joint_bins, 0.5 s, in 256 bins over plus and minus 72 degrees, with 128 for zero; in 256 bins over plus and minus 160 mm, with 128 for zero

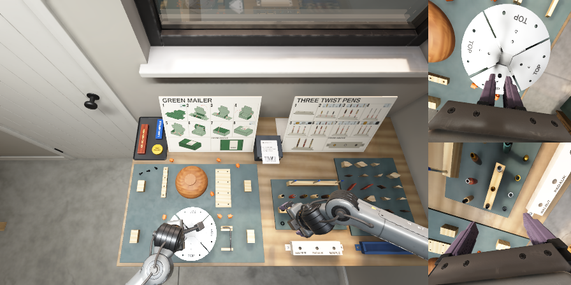R joints 20 66 -71 119 -55 -42 3, 219 -299 990, 0 0 -100, -86 -51 0, 94. L joints -29 22 -41 118 31 -81 113, 168 129 969, 0 -1 -100, -99 -15 0, 20. Torso joints 786. Base. Head 0 69. Camera 216 0 1813, 36 0 -93, 0 -100 0

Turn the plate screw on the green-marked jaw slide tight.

128 128 128 128 128 128 128 255 127 125 132 124 122 131 132 53 128 128 128 128 128 128
